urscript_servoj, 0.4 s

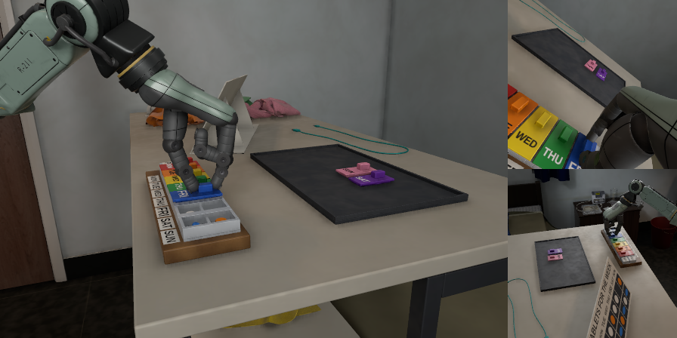R joints 42 2 111 26 -87 -42, 485 -224 61, 0 0 -100, 100 9 0, 7, tips 19 38 148, 21 73 150, 8 54 76, -14 51 67. Torso joints 699. Base. Camera 448 -745 230, 20 94 -29, 98 -22 -3
servoj([0.7310, 0.0393, 1.9425, 0.4594, -1.5142, -0.7320])
rq_move(241)
set_thumb([0.019, 0.038, 0.148])
set_index([0.021, 0.073, 0.150])
set_middle([0.008, 0.054, 0.076])
set_ring([-0.014, 0.051, 0.067])
set_torso([0.699])
set_base([0.000, 0.000, 0.0000])

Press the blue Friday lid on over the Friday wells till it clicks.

servoj([0.7288, 0.0328, 1.9092, 0.4587, -1.4779, -0.7478])
rq_move(255)
set_thumb([0.021, 0.053, 0.144])
set_index([0.024, 0.058, 0.146])
set_ring([-0.014, 0.051, 0.068])
set_base([0.000, 0.000, 0.0002])
